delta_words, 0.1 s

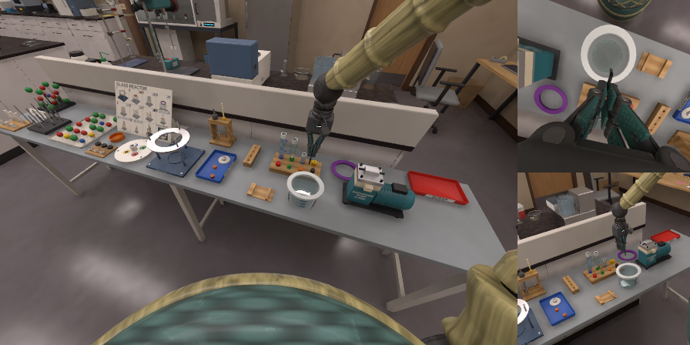R 206 452 561, 1 100 0, -95 1 31, 4. Base. Head 0 46. Camera 694, 0 72 70, 100 0 0

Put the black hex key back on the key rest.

R left 53 up 1 near 7 cw 14 close 4 B500500500
